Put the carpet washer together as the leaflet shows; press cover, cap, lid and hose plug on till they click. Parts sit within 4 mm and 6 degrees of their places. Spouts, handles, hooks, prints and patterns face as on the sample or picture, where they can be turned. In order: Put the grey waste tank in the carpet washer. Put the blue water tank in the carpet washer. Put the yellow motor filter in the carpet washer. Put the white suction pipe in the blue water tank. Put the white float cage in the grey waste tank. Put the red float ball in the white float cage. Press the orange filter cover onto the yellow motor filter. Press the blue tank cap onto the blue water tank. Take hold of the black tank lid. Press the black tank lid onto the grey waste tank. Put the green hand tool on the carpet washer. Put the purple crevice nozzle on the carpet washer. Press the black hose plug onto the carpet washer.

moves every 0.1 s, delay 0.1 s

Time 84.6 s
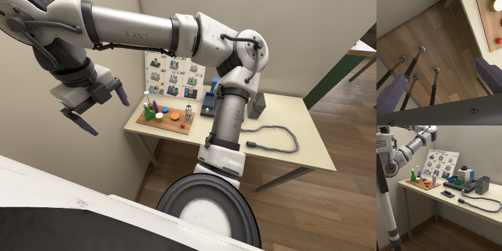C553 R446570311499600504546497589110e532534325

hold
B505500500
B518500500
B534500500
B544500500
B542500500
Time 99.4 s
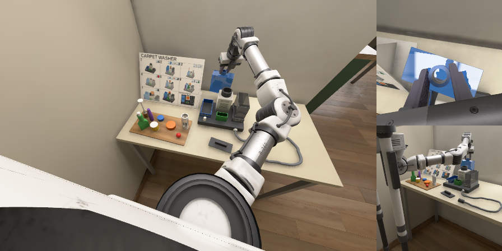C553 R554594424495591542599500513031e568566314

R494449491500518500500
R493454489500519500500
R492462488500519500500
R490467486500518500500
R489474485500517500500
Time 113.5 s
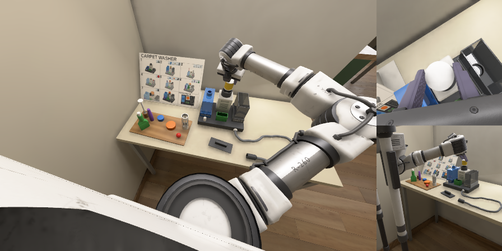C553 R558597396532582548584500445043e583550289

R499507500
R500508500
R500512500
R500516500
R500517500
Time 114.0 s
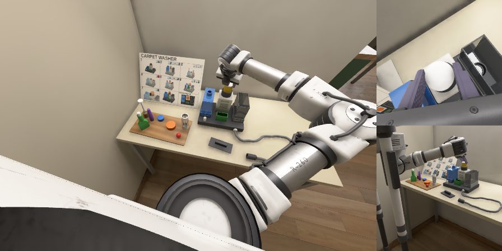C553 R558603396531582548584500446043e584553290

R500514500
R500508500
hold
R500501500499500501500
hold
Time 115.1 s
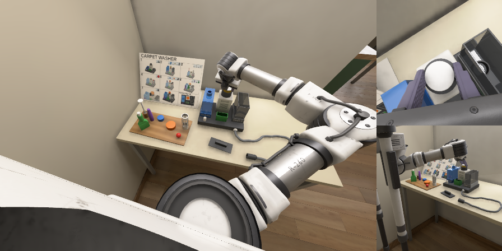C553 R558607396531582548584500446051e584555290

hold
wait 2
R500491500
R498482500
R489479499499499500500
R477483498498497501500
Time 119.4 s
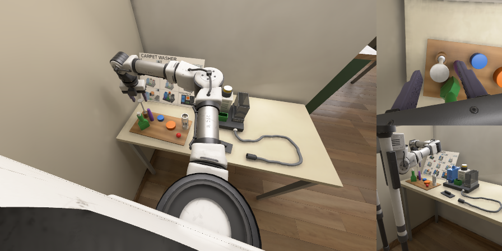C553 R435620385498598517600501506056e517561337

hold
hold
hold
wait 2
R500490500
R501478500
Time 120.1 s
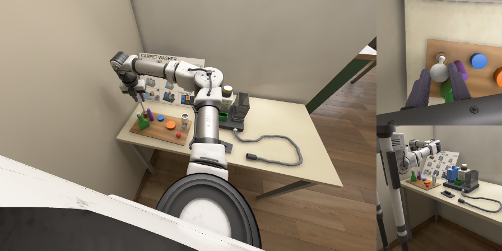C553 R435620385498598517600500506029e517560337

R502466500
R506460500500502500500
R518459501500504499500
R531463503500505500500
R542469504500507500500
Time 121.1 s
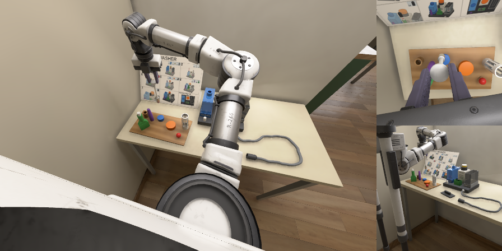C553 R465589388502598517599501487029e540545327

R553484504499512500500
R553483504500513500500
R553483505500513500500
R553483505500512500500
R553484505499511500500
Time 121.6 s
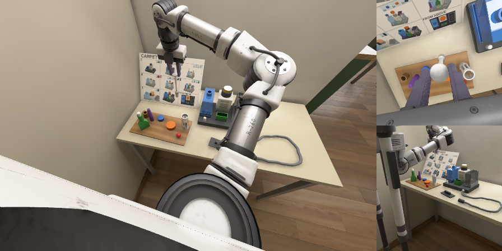C553 R492581390505599516594501466029e554542318

R553483504500510499500
R553483505500509499500
R553484504500508499500
R551487504500507500500
R546491504500506500500
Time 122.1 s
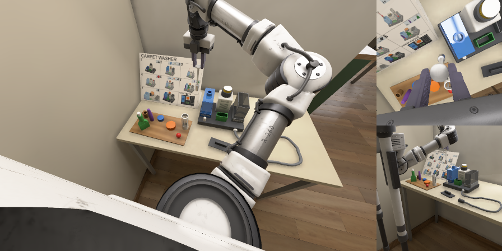C553 R517573392508599515588500452029e561539311

R533499503500505500500
R520506502
R510507501
R504504501
hold
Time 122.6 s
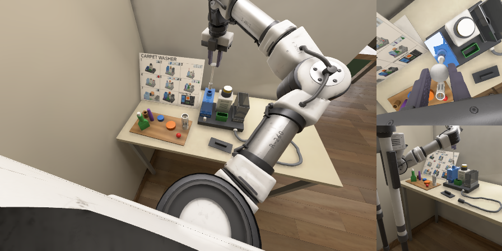C553 R532573393509599514584500446029e566540307

hold
hold
R500505500
R500509500501500500500
R500510500
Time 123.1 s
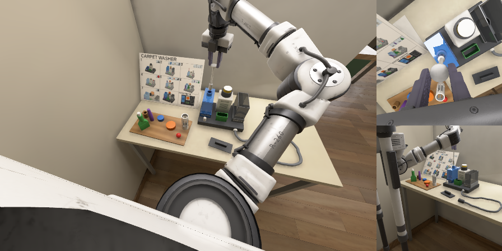C553 R532574393509599514584500446029e566540307

R500508500
R500507500
R500509500
R500515500
R500523500
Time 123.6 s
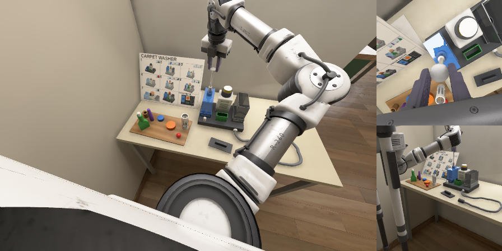C553 R532580393509598515584501446029e568543307

R501533500e508519501
R500540500
R500543500
R500540500
R500532500
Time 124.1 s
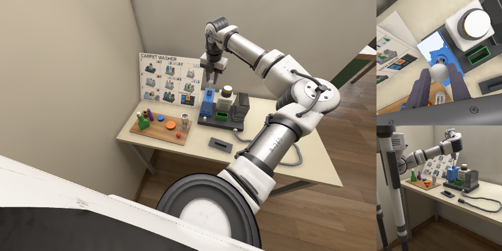C553 R532599393509598515584500446029e572553307

R500522500
R500511500
hold
hold
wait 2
R500505500
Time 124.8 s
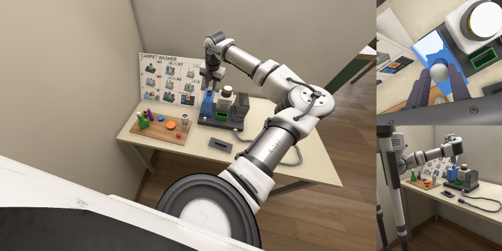C553 R532605393509598515584501446029e573555307

R499509500
R499511500
R500509500
hold
hold
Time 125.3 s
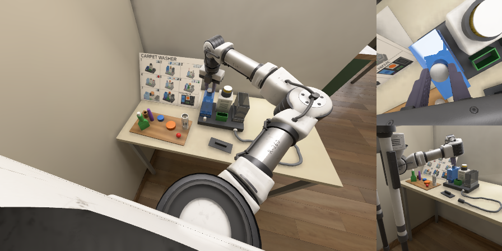C553 R532609393509598515584501446029e573557307

hold
R499500500500500500514
hold
hold
hold
hold
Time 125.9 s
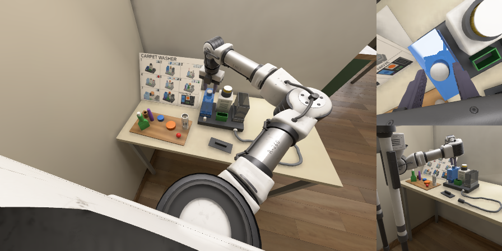C553 R532609393509598515584501446043e573557307

hold
R498493498
R495486495499499500505
R485487486499497500500
R474495477499494500513
R465504469498491501500
R459510465497488502522
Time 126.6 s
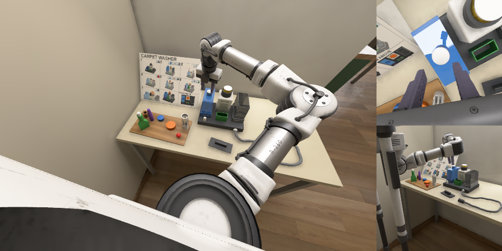C553 R524606386508599515587500451050e574555306

R457513463496486502500
R458514462496486501500
R460516464496488501500
R463519468497490501500e496511508
R473520477498493501500
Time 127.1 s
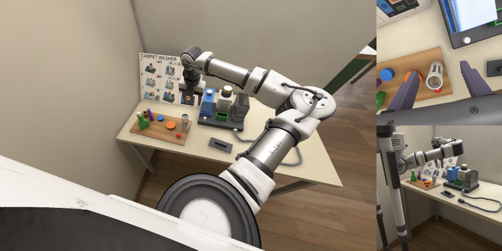C553 R503613368503599510596500472065e573558308

R483519485498495501500
R493512493
hold
hold
hold
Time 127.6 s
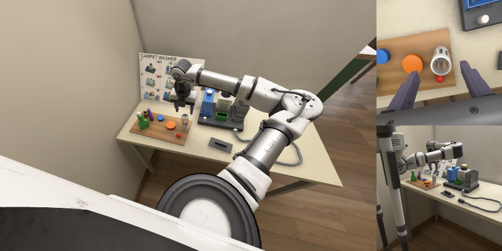C553 R497619362502600508597500478065e572560309

R501512499
R501524498
R501529499
R501524500
R500514500
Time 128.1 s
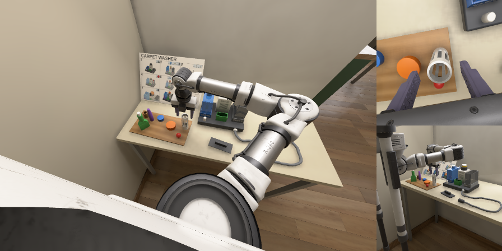C553 R498629362502600508597500478065e573565309

R500505500
hold
R500500500500500500470
hold
hold
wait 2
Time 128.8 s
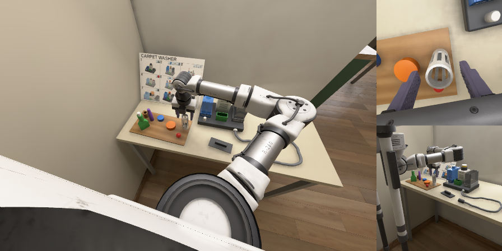C553 R497630362502600508597500478056e573566309

hold
hold
hold
R501489500500502500500
R505477499500504500500
R516466497500508500500
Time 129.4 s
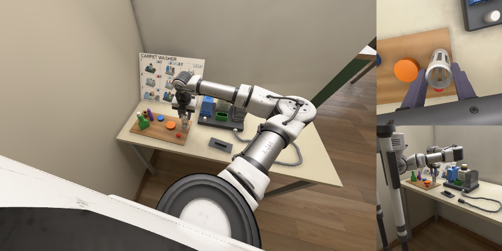C553 R498627362502600508597500476038e573563309

R528463495500512500500
R539465495500516500500
R545469496500518500500
R545474498500519500500e516490472
R543478500499520499500
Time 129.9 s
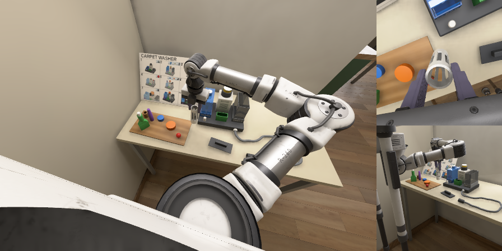C553 R515610360504600508588501453038e582555295

R540481502499520500500
R539482503500520500500
R536483505500520500500
R535484506500520499500
R534484507500519499500
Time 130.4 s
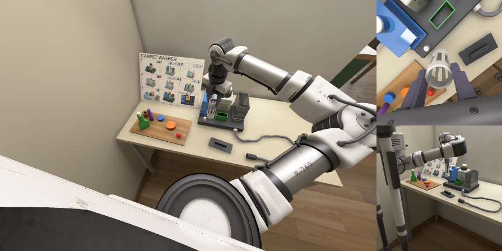C553 R535601361506600505566500425038e585550286

R534484508500519500500
R534483510500520500500
R534483512500520500500
R536482515500520500500
R538481518500520500500
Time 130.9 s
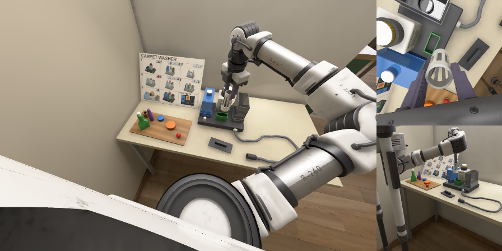C553 R551593366507600503539500408038e585546283

R541481522500519500500
R542482525500518500500
R541489526500516499500
R536497526500514499500
R525507519500510499500
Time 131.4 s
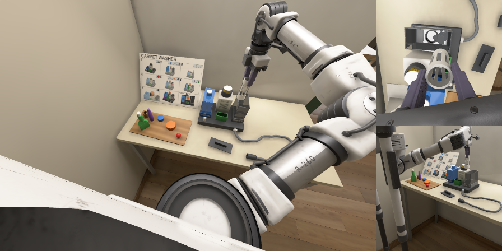C553 R572584377508600500507500400038e581543289

R513513511501507500500
R505512505
R502506502
R500502501500500499500
hold
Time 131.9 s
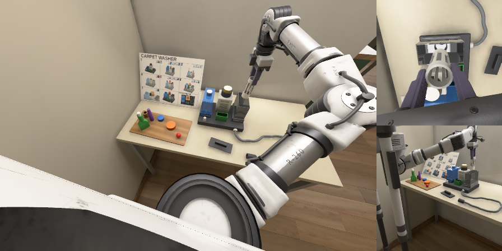C553 R579588382508600500495500400038e579546294

hold
hold
R499506499
R499513499
R500526499
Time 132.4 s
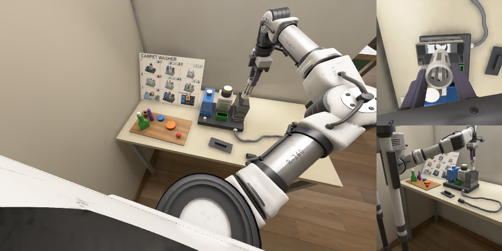C553 R578591382508600500495500400038e580546294

R500536500e508520498
R500545500
R500548500
R500540500
R500528500
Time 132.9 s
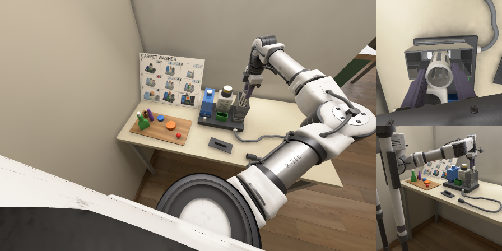C553 R578610382508600499495500400038e583555293

R500514500
hold
R500500500
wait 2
R500502500
R500504500
R500507500
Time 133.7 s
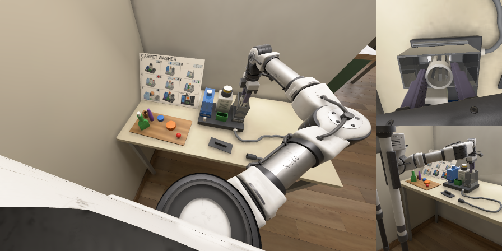C553 R578616382508600500495500400038e584559293

R500509500
R500513500
R500515500
R500511500
hold
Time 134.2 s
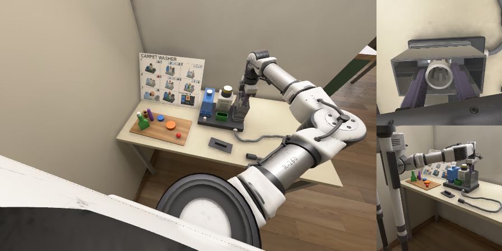C553 R578621382508600500496500400038e584561293

hold
R500501500500500499514
hold
hold
hold
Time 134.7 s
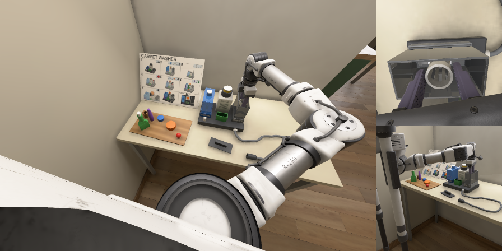C553 R578622382509600500495500400052e584562293

hold
hold
R500489500
R500477500
R498468498500498500500
R494468494500495499500
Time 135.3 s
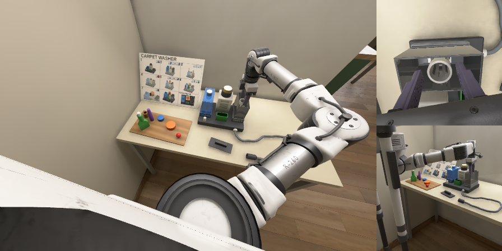C553 R578615382509600500496500400052e584558293

R484477484500490498500
R474487475500487496500
R466499470500484496500
R464506470500482495500
R465511472501481496500
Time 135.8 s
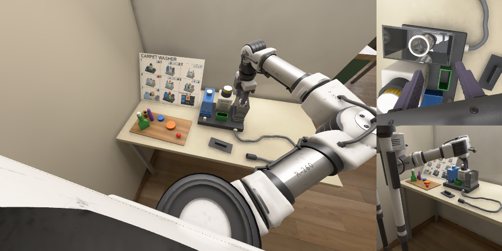C553 R567609372514599503517500401052e586552286

R467512476501481496500e506503487
R469512480501481496500
R470512483501481496500
R471511485502481496500
R472510485503481496503
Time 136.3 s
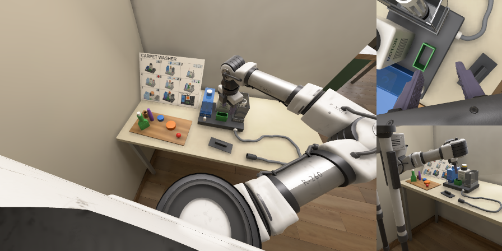C553 R551614361520597511549500413052e589552279

R472510487503481496500
R472510488503481496500
R472510490503481497500
R472509490503481497500
R471509491503481497500
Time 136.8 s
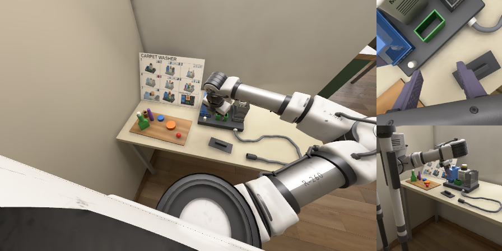C553 R535620354521595525577500437055e589553279

R469509492504481497500
R468510492504481498500
R466510492504481498500
R464511493504481499500
R461512494505481499500
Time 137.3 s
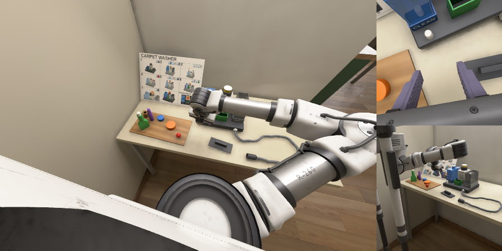C553 R518625350514591538594500466055e587555285

R457513494505481499500
R454514494505481499500
R452517496504482500500
R454520497504484500500
R465521499503488500500
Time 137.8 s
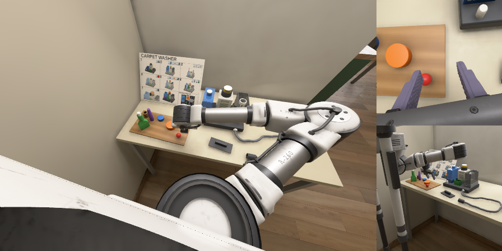C553 R497632348502588547600500495055e582559296

R478518500502491500500
R490511500
hold
hold
hold
R499511500
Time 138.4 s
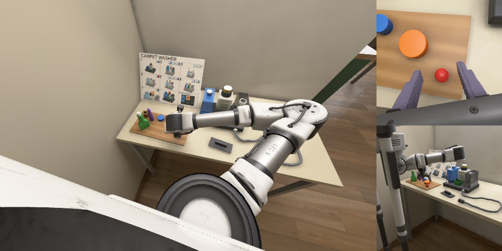C553 R489638347497587549600500506055e577565305

R498522500501500500500
R498526500
R500521500
R500512499
hold
